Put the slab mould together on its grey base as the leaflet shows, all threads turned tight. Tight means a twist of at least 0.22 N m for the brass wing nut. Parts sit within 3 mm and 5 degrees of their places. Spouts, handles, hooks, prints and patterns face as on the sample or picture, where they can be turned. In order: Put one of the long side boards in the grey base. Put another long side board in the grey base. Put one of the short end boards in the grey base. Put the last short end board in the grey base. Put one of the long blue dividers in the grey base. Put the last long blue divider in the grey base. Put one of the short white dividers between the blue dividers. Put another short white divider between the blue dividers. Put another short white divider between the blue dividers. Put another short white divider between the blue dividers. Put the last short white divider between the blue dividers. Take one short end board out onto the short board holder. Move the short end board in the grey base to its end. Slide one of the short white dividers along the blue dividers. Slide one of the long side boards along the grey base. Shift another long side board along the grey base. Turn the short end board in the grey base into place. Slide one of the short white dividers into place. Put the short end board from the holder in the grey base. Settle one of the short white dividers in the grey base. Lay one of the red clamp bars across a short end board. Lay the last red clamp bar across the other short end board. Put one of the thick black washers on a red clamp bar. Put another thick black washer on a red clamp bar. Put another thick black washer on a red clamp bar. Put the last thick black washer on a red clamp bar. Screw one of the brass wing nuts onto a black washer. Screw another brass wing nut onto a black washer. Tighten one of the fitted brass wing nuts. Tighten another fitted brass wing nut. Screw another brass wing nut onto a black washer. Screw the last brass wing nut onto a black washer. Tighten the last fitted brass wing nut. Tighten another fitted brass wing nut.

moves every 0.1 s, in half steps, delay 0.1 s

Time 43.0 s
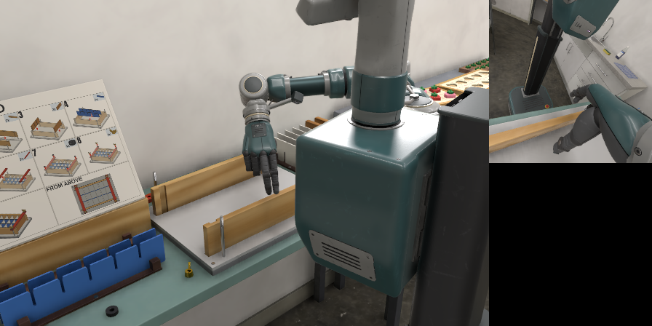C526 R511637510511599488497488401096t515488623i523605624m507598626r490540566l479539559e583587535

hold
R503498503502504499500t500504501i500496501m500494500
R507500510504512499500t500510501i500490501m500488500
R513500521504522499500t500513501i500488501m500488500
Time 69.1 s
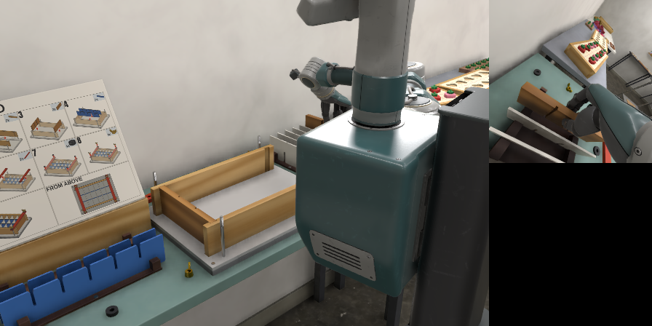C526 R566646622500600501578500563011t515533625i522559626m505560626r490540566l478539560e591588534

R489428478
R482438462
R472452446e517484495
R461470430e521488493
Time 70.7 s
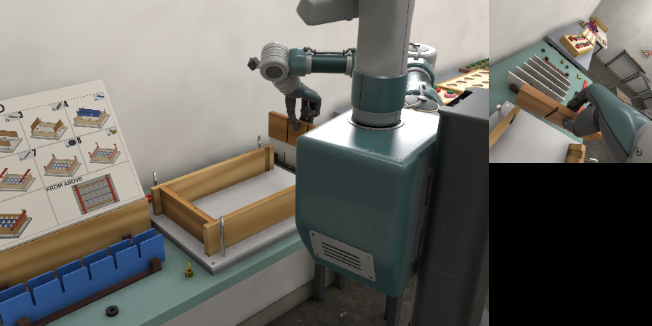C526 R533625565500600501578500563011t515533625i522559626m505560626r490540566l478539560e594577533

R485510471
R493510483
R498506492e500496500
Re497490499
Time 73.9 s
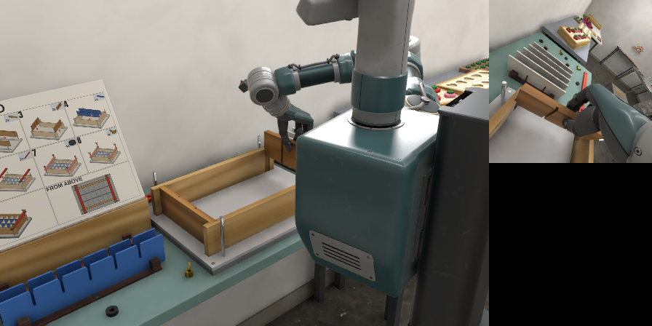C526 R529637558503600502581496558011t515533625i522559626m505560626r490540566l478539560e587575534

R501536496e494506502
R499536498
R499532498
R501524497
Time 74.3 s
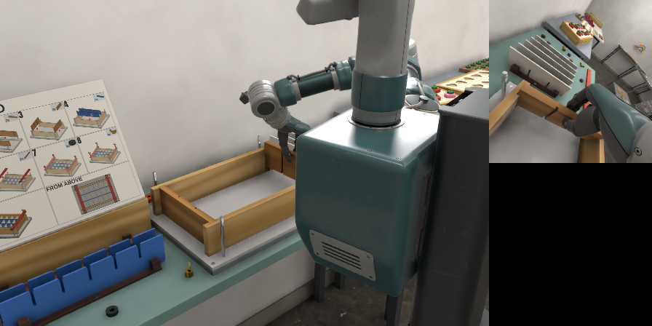C526 R529645558502600503581497558011t515533625i522559626m505560626r490540566l478539560e586577535

R501514497
R501508496
hold
R499500498
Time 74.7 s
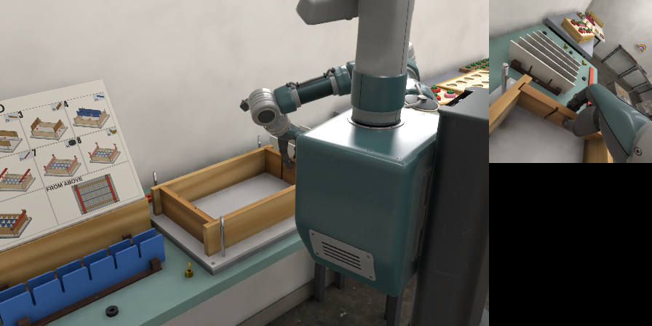C526 R529650558502600503581497558011t515533625i522559626m505560626r490540566l478539560e585579535

hold
hold
hold
hold
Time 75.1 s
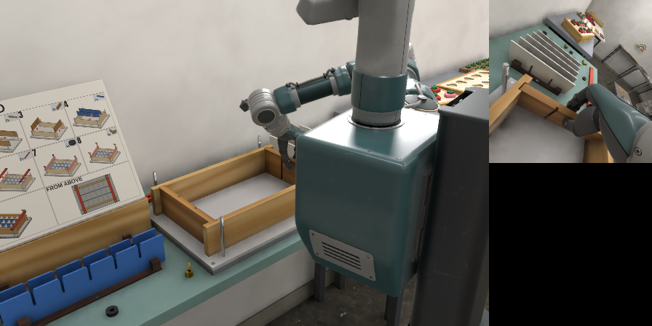C526 R529650559502600503581497558011t515533625i522559626m505560626r490540566l478539560e585579535

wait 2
Rt499502500i500500499m499500500
Rt500501500i499500500m499500500
Rt500499500i500501500m500501500
Ri500501500m501501500
Rt500499500i500501500m501502500
Rt500498500i500502500m500503500
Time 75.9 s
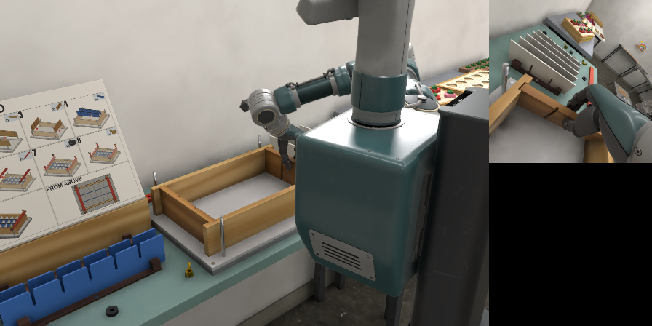C526 R529650559502600503581497558015t514531625i521561626m505562626r490540566l478539560e585579535

Rt500494499i500507499m500506499
Rt501496499i501506499m500504499
Rm501502499
Ri502501500
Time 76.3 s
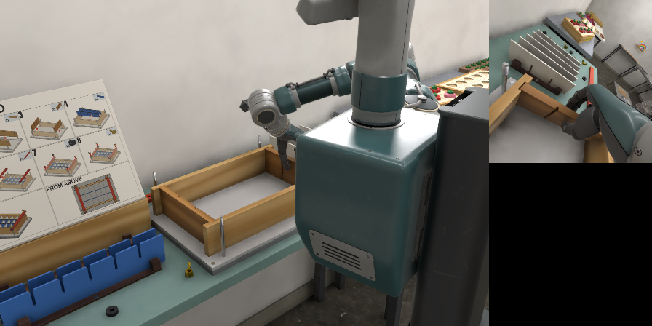C526 R529650559502600503581497558025t515527624i522567625m505567625r490540566l478539560e585579535

hold
Ri501499500
R501496496
R501492496
R499486498
R499476498
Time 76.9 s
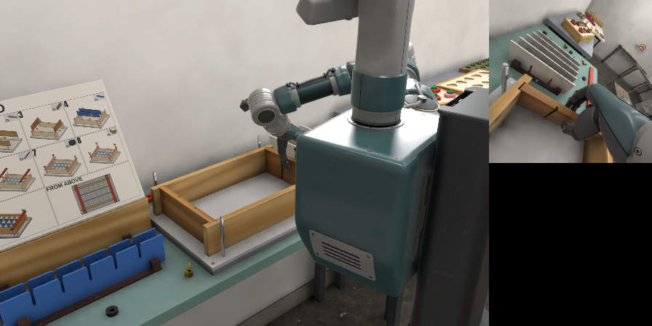C526 R529649558502600503581497558025t515527624i524566625m506567625r490540566l478539560e585578535

R498466494
R489458487500494500500
R476454478500488500500
R460462466499482498500e473480502
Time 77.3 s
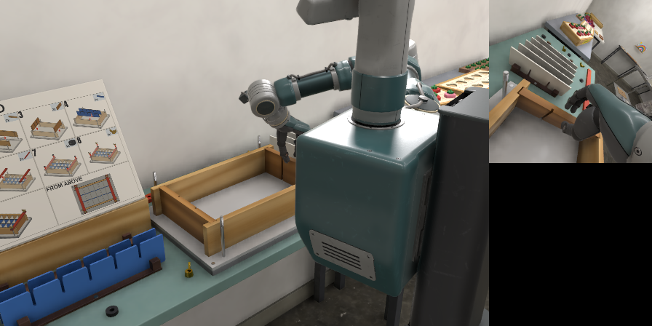C526 R528643558502600503580497560025t515527624i524566625m506567625r490540566l478539560e586577535

R446472454499476498500e461480504
R431486442500470500500e447488504
R422496432498464501500e438484503
R417502430498462501500e428468498
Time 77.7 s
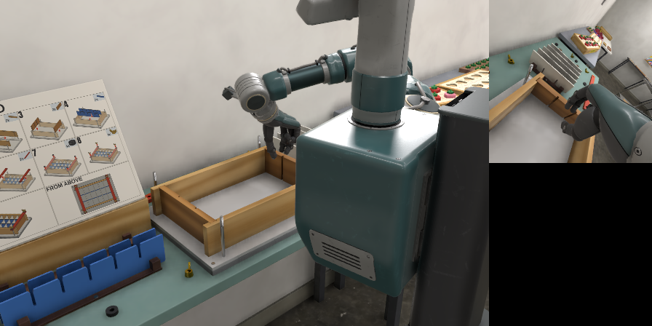C526 R517637548502600503569496573025t515527624i524566625m506567625r490540566l478539560e578573535

R417502430498462501500e425472494
R419502429498462501500e424488492
R419502429497464499500e424494491
R417502430498466501500e422496487
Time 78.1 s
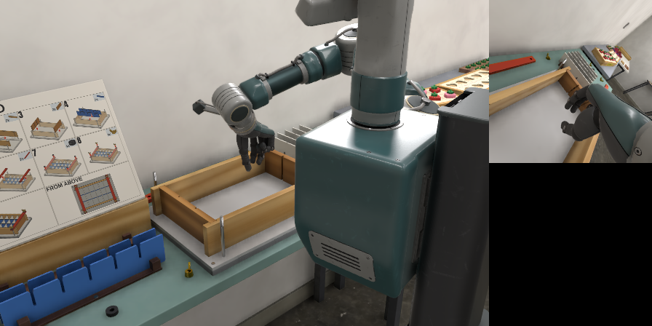C526 R498637533502600502545497589025t515527624i524566625m506567625r490540566l478539560e561568534

R417504430498468501500e423498482
R419504429498470501500e424498478
R419502429498470501500
R419502429498470501500
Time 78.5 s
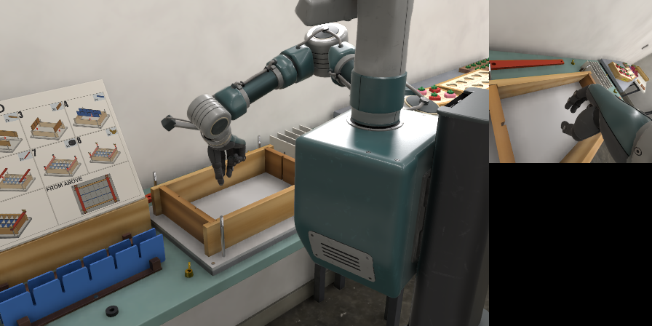C526 R480638518502600501522498598025t515527624i524566625m506567625r490540566l478539560e543567530

R419504429499472503500
R419504429499472503500e427502460
R421504429498472501500e430500457
R418504427498470501500e434506456
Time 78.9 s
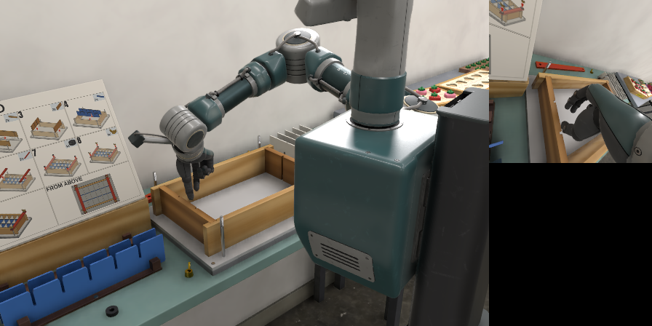C526 R462639503502600501500499600025t515527624i524566625m506567625r490540566l478539560e526568522

R419504429499470503500e438518457
R419506429499470503500e442524455
R421506429498470501500
R421506429498468501500
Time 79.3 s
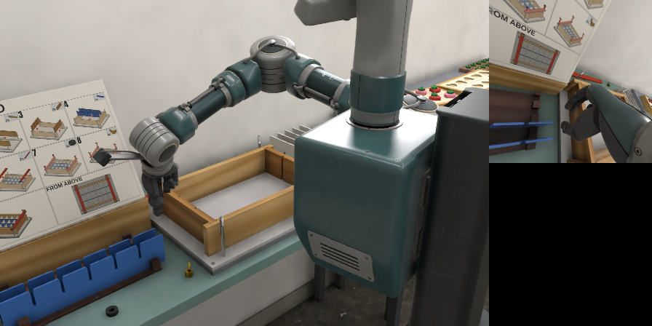C526 R444640488501600500478500597025t515527624i524566625m506567625r490540566l478539560e512570512

R421506429499468503500
R420506427499468503500e452534446
R421508430501470502500e457556449
R430512436499472503500e465566455
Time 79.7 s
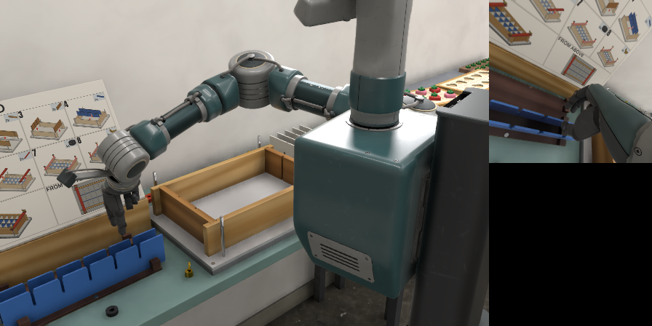C526 R427642472502600499455502589025t515527624i524566625m506567625r490540566l478539560e501575501

R441514447499476503500
R456514461499482503500
R470512472501488502500e490550476
R485510486501494502500e499554490
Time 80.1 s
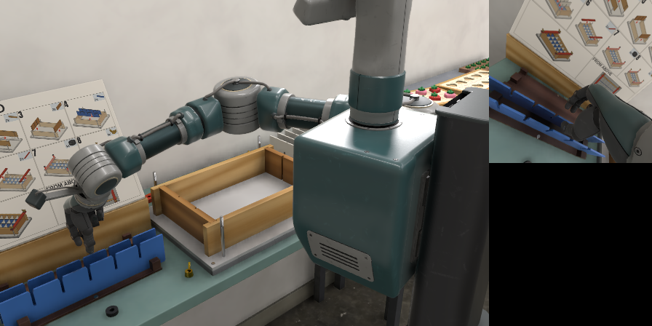C526 R413645461502600499440502580025t515527624i524566625m506567625r490540566l478539560e495585491

R496508495e501532496
hold
hold
R502500499
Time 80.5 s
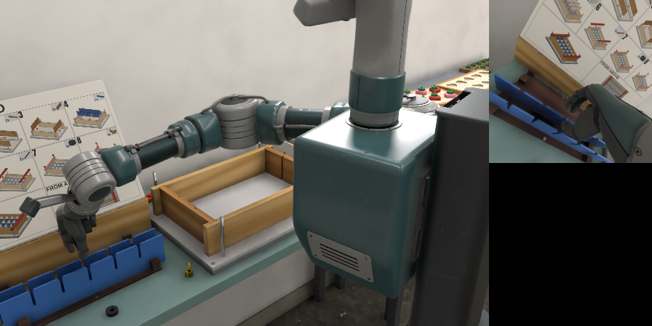C526 R411646459501600499438501578025t515527624i524566625m506567625r490540566l478539560e494592489

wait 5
R503500501
hold
hold
hold
